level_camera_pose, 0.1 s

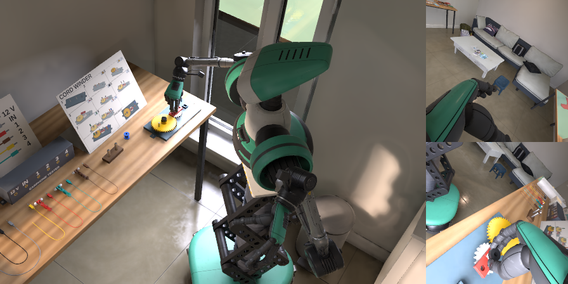R -59 1550 1712, -1 100 1, -30 0 -95, 17, tips 15 30 124, 24 61 125, 6 63 125, -10 41 57, -21 41 52. L 159 1044 658, -84 53 -14, -26 -15 95, 96, tips 15 12 123, 21 -106 124, 4 -106 125, -13 -107 122, -28 -104 102. Base. Camera 1613, 6 72 69, 100 -8 0
R485887678499600501470500405017t500500500i500500500m500500500r500500500l500500500 L540761414416553486474485595096t500500500i500500500m500500500r500500500l500500500 B500500500

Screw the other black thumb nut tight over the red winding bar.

R485888678499600502426500433002t502518494i499493497m499491496r500500499l500500499
